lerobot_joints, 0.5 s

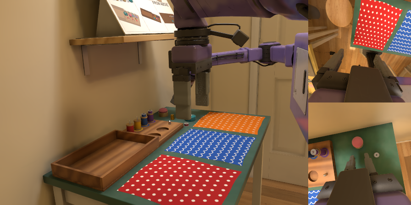R joints 87 74 90 108 -92 -78 70, 575 -375 81, 50 -8 -86, -16 -99 0, 30. L joints 157 66 49 128 -20 -115 82, 360 250 232, 0 0 -100, -17 -99 0, 94. Torso joints 648. Base. Camera 252 758 373, 34 -91 -24, -94 -34 -5
{"right_j1.pos": 87.4, "right_j2.pos": 74.3, "right_j3.pos": 89.5, "right_j4.pos": 107.7, "right_j5.pos": -91.6, "right_j6.pos": -78.0, "right_j7.pos": 70.0, "right_grip.pos": 32, "left_j1.pos": 156.7, "left_j2.pos": 66.2, "left_j3.pos": 49.1, "left_j4.pos": 128.0, "left_j5.pos": -20.2, "left_j6.pos": -115.3, "left_j7.pos": 82.4, "left_grip.pos": 100, "t1.pos": 647.9, "forward.pos": 0.0, "left.pos": 0.0, "turn_left.pos": 0.0}

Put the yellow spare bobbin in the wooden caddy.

{"right_j1.pos": 85.6, "right_j2.pos": 80.3, "right_j3.pos": 87.1, "right_j4.pos": 105.1, "right_j5.pos": -93.0, "right_j6.pos": -69.7, "right_j7.pos": 60.1, "right_grip.pos": 32, "left_j1.pos": 156.7, "left_j2.pos": 66.2, "left_j3.pos": 49.1, "left_j4.pos": 128.0, "left_j5.pos": -20.2, "left_j6.pos": -115.3, "left_j7.pos": 82.4, "left_grip.pos": 100, "t1.pos": 647.9, "forward.pos": -0.2, "left.pos": 0.0, "turn_left.pos": 0.0}
